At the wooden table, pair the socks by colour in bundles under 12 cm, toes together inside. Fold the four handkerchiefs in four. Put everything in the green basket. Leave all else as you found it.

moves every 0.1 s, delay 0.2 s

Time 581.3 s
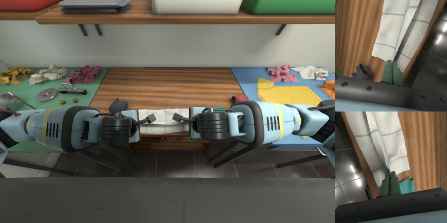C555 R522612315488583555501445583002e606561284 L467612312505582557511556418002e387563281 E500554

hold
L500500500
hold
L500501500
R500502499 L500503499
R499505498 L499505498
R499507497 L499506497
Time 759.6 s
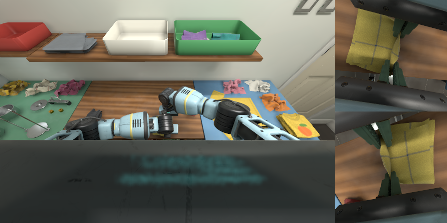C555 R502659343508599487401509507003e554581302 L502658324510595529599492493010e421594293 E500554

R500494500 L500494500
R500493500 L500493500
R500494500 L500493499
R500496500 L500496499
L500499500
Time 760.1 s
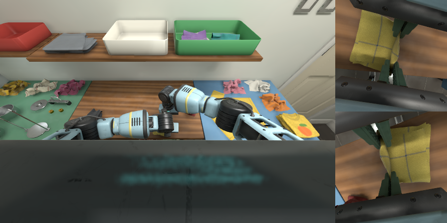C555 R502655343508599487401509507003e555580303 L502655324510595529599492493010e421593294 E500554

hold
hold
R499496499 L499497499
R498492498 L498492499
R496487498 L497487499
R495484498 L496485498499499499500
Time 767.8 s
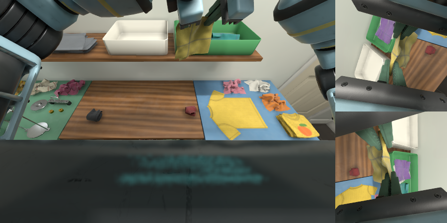C555 R529529359470570565482429568003e602538302 L512529354511568573518570431010e432515309 E500554

B503498495
B512493482
R501500502500499500500 L502501502 B523486465
R504502505 B532479450
B537476442
B538475441
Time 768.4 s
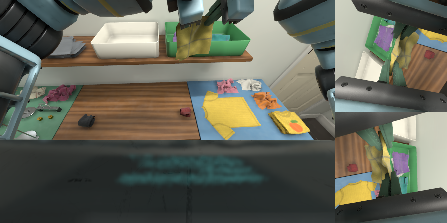C555 R529529359470570565482429568003e603538302 L512529354511568573518570431010e433515309 E500554

B533479449
B523485462
B512492479
hold
hold
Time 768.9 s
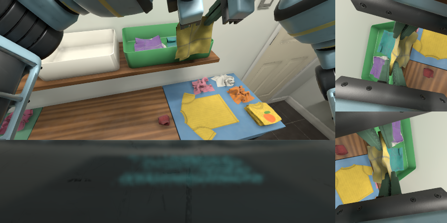C555 R529529359469570565482429568003e602538301 L512529354511568572518570431010e432515308 E500554

hold
hold
hold
hold
hold
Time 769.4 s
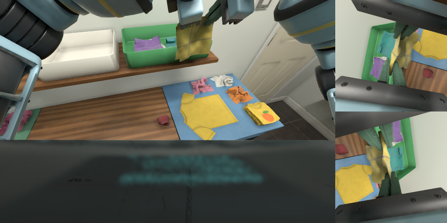C555 R529529359470570565482429568003e602538301 L512529354511568573518570431010e432515308 E500554

hold
hold
hold
hold
hold
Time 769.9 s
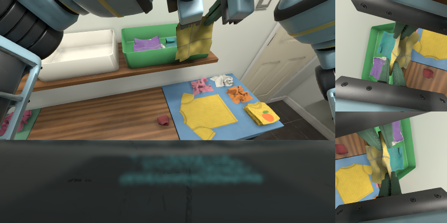C555 R529529359470570565482429568003e602538302 L512529354511568573518570431010e432515309 E500554

hold
hold
hold
hold
hold
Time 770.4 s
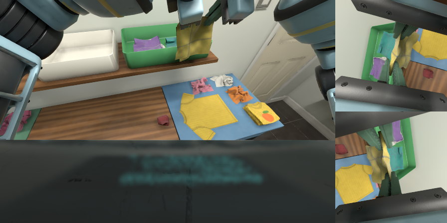C555 R529529359470570565482429568003e603538302 L512529354511568573518570431010e432515309 E500554

hold
hold
hold
hold
hold
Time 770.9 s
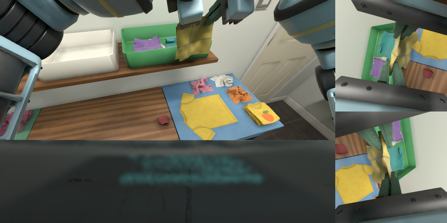C555 R529529359470570565482429568003e602538302 L512529354511568573518570431010e432515309 E500554

hold
hold
hold
hold
R500500503 L500500503
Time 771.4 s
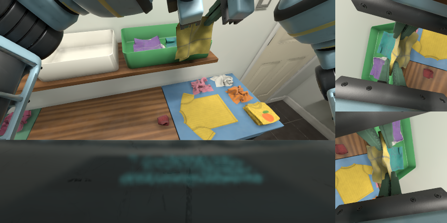C555 R529529359470570565482429568003e602538302 L512529354511568573518570431010e432515309 E500554

R500501507 L500501507
R501503511499500500500 L501503512
R501505514 L501505515499500500500
R501506516499500500500 L501506516
R500507517498500499500 L501506517499500499500
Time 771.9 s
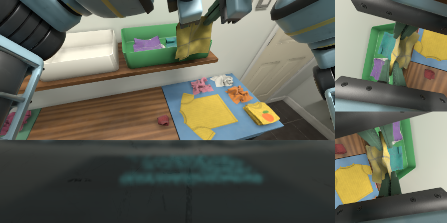C555 R529530363470571564481430569003e601539302 L513530359511569572518570431010e433516309 E500554

R500507516498500499500 L500506517498500499500
R500507516 L500507517
R500508516498501500500 L500508516499500499500
R500508516498501499500 L501508516498500499500
R500508516498500499500 L500508516
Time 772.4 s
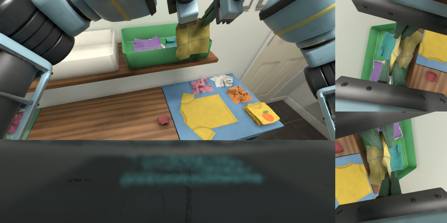C555 R529534372471573561481433571003e598539304 L513534368512570570519568429010e435520310 E500554

R501509515498500499500 L500509516498500499500
R501510515498501499500 L500511515498500499500
R500510515498501498500 L500511515498501498500
R499510514498501498500 L499511515498501498500
R498510514498501498500 L498511515497501498500
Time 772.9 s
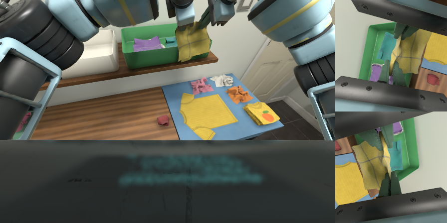C555 R530539381473577558480436574003e593540306 L513539377514573567520564426010e438523311 E500554

R498510514497501498500 L497511514497501498500
R497510513497501498500 L496511514497501498500
R497511513497501499500 L496511514497500498500
R497511513497501499500 L496511513497500498500
R497510512497501498500 L497510511497501499500
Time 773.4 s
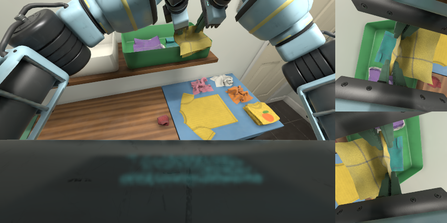C555 R528545388476581554479441578003e586539309 L512545385517576562521559422010e439527312 E500554

R497508510498500498500 L497509510498501499500
R498506507498500499500 L498507508498500499500
R499504505 L498505505
L500502502499500499500
hold
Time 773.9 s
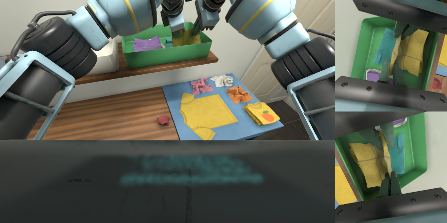C555 R527549393478583551478445581003e580538310 L510550389519579559522555419010e441529312 E500554

hold
R499502502499500499500 L499501502
R498504505 L497503505
R497505508 L496506508
R497507509499501499500 L496507509499500500500
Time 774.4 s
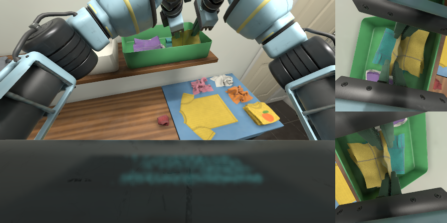C555 R526550395479584550478446581003e578538311 L510551391520579558522554419010e441530312 E500554

R496507510 L496508510
R496508511499500500500 L496508511499500500500
R496509511499500500500 L496508512
R496509511499500499500 L496508512499500500500
R497508512 L496509511499500499500
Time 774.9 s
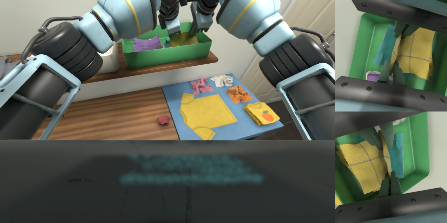C555 R524554400480585548478448582003e571537312 L508555396520580557522553418010e444532312 E500554

R497508511499500500500 L496509511
R497509511499500500500 L496509511499500500500
R497508512 L497509511
R498507511 L498508510
R498507508499500499500 L498507509
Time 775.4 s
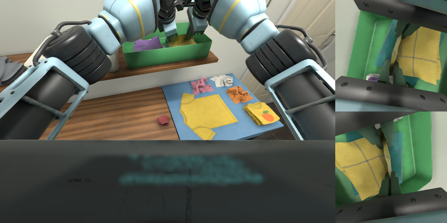C555 R522559407480586547478449583003e560534312 L506560403521581555522551417010e450533311 E500554

R498505506 L498505506499500500500
R498503504 L498503504
R500502502
L500501501
R501500501
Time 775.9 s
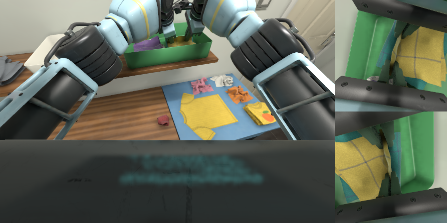C555 R521562410481587546477451584003e550530311 L505562406521581554522550416010e457532310 E500554

hold
hold
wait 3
R500501500
hold
hold
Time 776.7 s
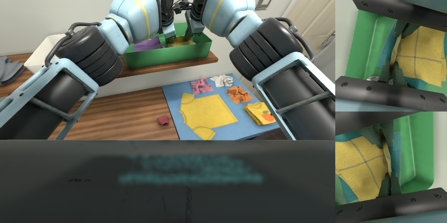C555 R522562410481587546477450584003e550530311 L505563406521581554522550416010e457532310 E500554

hold
R500499501500500500523e487492497 L500498502500500500516
Re477487494 L499497504
hold
hold
